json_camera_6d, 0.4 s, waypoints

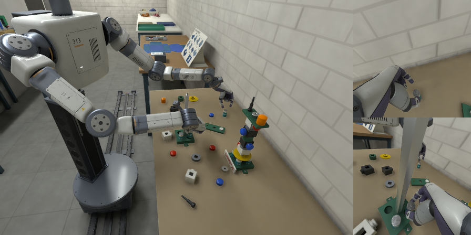R 71 69 933, -26 57 78, 78 -35 52, 8, tips 15 31 124, 15 63 125, 7 45 63, -10 42 56, -22 41 51. L 310 -74 1123, 10 96 26, -95 17 -27, 24, tips 15 -20 124, 15 -74 125, 6 -44 74, -10 -40 66, -22 -39 59. Base. Camera 669, 3 -81 -59
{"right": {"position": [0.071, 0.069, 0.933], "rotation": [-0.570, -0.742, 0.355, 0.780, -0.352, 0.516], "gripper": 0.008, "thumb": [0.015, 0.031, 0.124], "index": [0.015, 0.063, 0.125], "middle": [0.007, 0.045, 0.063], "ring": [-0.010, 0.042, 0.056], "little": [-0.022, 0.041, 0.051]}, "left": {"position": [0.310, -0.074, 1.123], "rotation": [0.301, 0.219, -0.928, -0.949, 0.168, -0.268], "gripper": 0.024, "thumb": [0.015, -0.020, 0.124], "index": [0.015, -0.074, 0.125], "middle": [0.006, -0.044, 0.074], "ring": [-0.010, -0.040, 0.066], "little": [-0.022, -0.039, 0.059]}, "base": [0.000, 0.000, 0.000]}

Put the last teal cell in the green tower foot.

{"right": {"position": [0.068, 0.076, 0.938], "rotation": [-0.574, -0.740, 0.352, 0.781, -0.363, 0.509], "gripper": 0.000, "thumb": [0.017, 0.051, 0.117], "index": [0.018, 0.044, 0.118], "middle": [0.007, 0.044, 0.063], "ring": [-0.011, 0.042, 0.056], "little": [-0.021, 0.041, 0.051]}, "left": {"position": [0.310, -0.050, 1.140], "rotation": [0.289, 0.221, -0.932, -0.953, 0.159, -0.258], "gripper": 0.020, "thumb": [0.015, -0.025, 0.124], "index": [0.015, -0.069, 0.125], "middle": [0.007, -0.043, 0.074], "ring": [-0.010, -0.040, 0.066], "little": [-0.021, -0.039, 0.058]}, "base": [0.000, 0.000, 0.000]}
